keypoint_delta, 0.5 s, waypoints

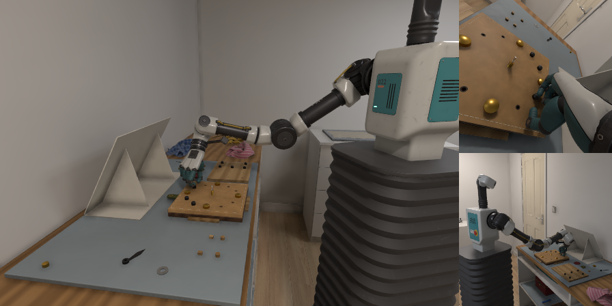R -131 391 890, -2 100 -1, -33 -2 -94, 13, tips 17 27 106, 18 66 103, 7 43 74, -10 40 66, -21 39 59. Base. Camera 434, 0 28 96, 100 0 0

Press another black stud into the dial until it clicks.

R502518503507500508503501500t500499500i499502509m500500500r500500500l500500500 B500500500
